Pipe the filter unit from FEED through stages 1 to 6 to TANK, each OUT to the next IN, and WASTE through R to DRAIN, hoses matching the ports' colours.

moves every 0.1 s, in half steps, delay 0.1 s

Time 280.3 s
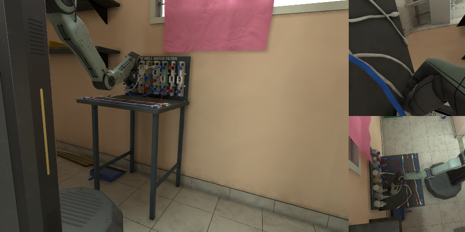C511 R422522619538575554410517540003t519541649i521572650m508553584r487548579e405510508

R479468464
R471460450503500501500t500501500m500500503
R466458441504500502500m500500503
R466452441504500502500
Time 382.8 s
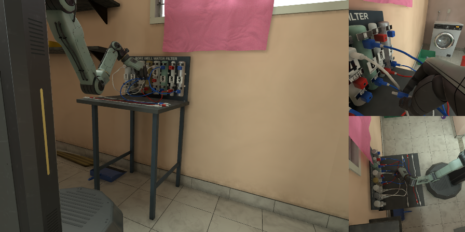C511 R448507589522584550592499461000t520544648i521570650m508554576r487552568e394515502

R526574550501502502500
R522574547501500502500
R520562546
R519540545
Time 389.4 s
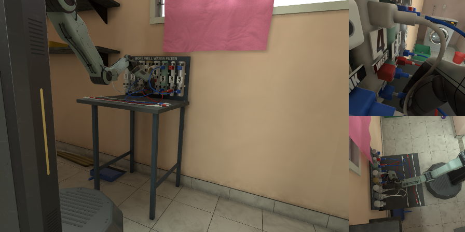C511 R457523608522589541588500453000t518544649i521570650m508554576r487552568e399503516

R502500511
R503500512
R504500514
R503500517
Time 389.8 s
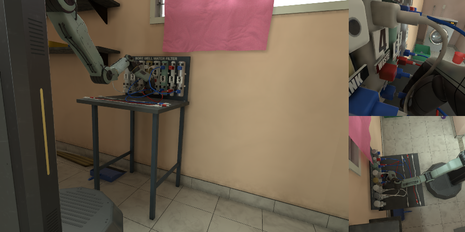C511 R457524609522589540588500452000t517544648i521571650m508554576r487552568e399501517

hold
hold
hold
hold
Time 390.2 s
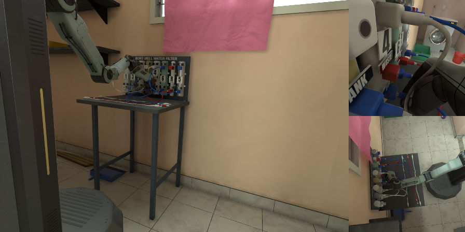C511 R457524610522589541588500452000t517545648i521571650m508554576r487552568e399501518

hold
Rt504516494i503482493m500500501r500499500
R500500504t503507498i501491497m500500502r500498505
Rt503496500i500501499m500499507r500497509
R499500503t502493501i499504500m500499512r500500508
Rt503492500m500499510r500499507
R499500498i500503500m500500506
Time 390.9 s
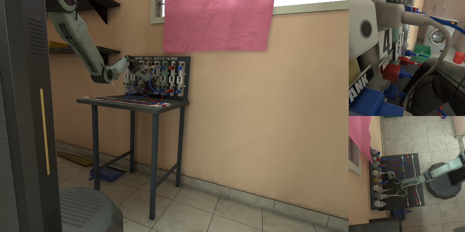C511 R457523610522588541588500453004t519540649i521574650m508552585r487550576e399501517

R498502492503498498500t501496500i500501500
R496502486505494497500m500500501
R495502484507492496500m500500501
R497502483508494498500
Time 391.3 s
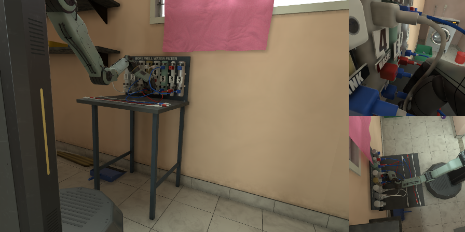C511 R457524608522587544589500455010t520535649i521576650m508552589r487548580e398506513

R497502483508494498500
R495500484507494496500t500501500
R497500490
hold
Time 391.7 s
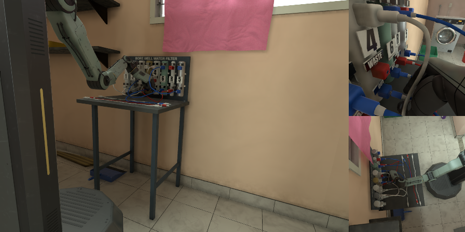C511 R456524605522584550591500459010t520535649i521576650m508553590r487548580e397511507

Rt500501500
Rt500501500
Rt500501500i500498500
Rt500504500i501495500
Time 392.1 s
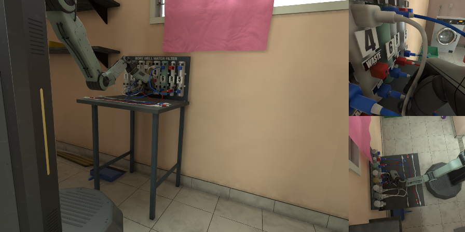C511 R456524605522584550591500459008t520537649i521575650m508553590r487548580e397510507

R498498501t500504500
Rt500504500i501495500
Rt500504500i500495500
R501500502t500504500i500495500
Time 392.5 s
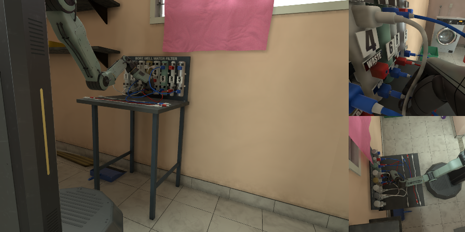C511 R456523605522584550591500459000t520541649i522569650m508553590r487548580e397510508

R502500503t500504500i500495500
R500500504t500501500i500498500
R500498507t501512496i502487495m500500498r500500498
R499498510t503524491i504475489m500499496r500500496
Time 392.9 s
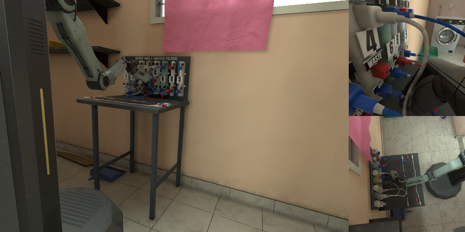C511 R456523605522584550591500459000t518543649i522567651m508553589r487548579e397510508

R501498513t505533485i507466483
R500498521t505532486m500500496r500500496
R500498528m500500496r500500497
R499500526m500500496r500500497
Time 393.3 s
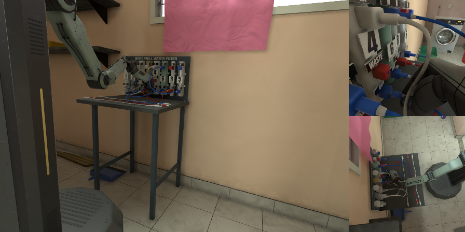C511 R456523606523584549591500458000t517547647i522567651m508552584r487549574e397509510

R498498529503496501500t506530487m500500496r500501497
R501498530m500500496r500501497
hold
Rm500500497r500501497
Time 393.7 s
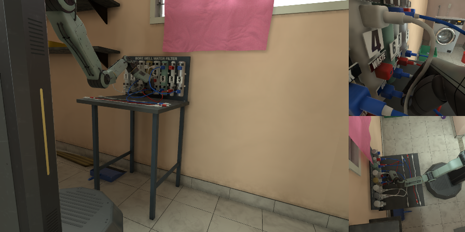C511 R456523607522585548591500458000t517548647i521568651m508552579r487550570e398508511

hold
Rm500501498r500501498
R498496520
R498498513
R499498503
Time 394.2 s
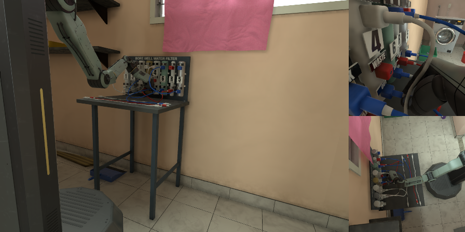C511 R456524607522585549591500458000t517548647i521568651m508553577r487551568e398508510

R501498497
R500498493
R499498494
hold
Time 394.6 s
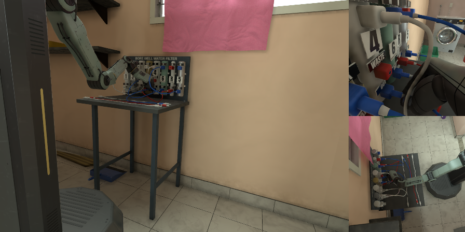C511 R456524607522584550591500459000t518547648i522567651m508553576r487551568e398509509

hold
R497498495t505527488i506469485m500501500r500501500
Rt503514495i503482493m500498503r500499505
R498498492t501499500i500499498m500499509r500498510
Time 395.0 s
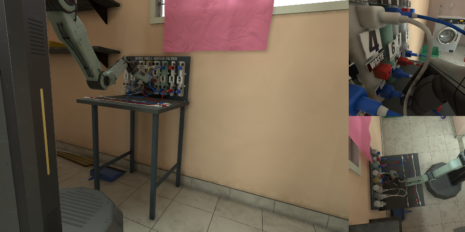C511 R456524606522584550591500459000t519547648i522567651m508553577r487551569e398510508

R497498490t501494501i500504500m500499511r500499508
R496490489t500494501i499505500r500499507
R493480483t500495501m500501505
R487468470t500496500i500502500
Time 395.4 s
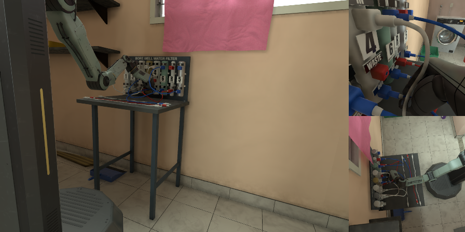C511 R455521604522584550592500460003t519540649i521572651m508552588r487549579e397510507

R480456454499500498500
R473448442i500499500
R469444435501498497500t501500500
R467440434501496497500t501501500
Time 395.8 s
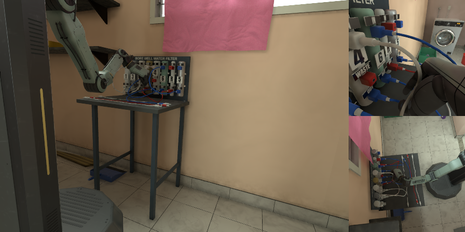C511 R450511592523583551592499460005t519538649i521572651m508553590r487549580e395515502

R464438438500496496500
R461438440500494496500t501502500
R456442440501490495500
R450454437502486492500t501502500
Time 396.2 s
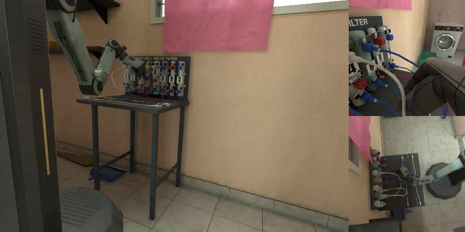C511 R441497579523581553594496466003t520540649i521572651m508553590r487549580e391518498

R442462436501482490500t500501500
R440468435500478488500
R446474434495474487500
R482490441480468486500
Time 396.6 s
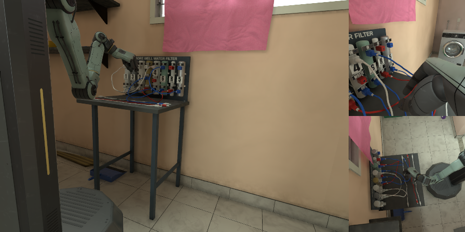C511 R429490565521580557597487481002t520541649i521572651m508553590r487549580e385523488

R523506452465462483500
R551520464458462483500
R561526470456462484500
R564528470458462483500
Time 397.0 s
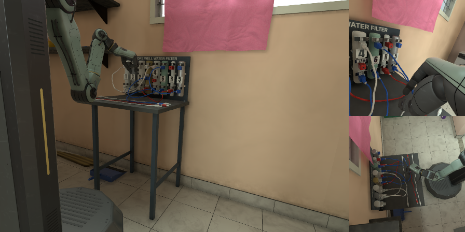C511 R437494555518591537596475515002t520541649i521571651m508553590r487549580e391525484

R565528469459460485500
R565530469459460485500
R568532470460458484500
R567534468462456483500
